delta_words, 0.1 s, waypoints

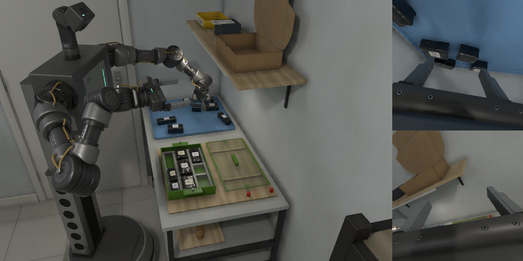R -55 484 985, 91 7 42, 39 27 -88, 110. L 33 984 1836, 2 74 67, -100 0 3, 88. Base. Camera 1919, 0 55 84, 100 0 0

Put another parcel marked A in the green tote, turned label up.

R right 0 L left 30 down 35 away 69 tipaway 10 cw 2 tipright 1 B500500500
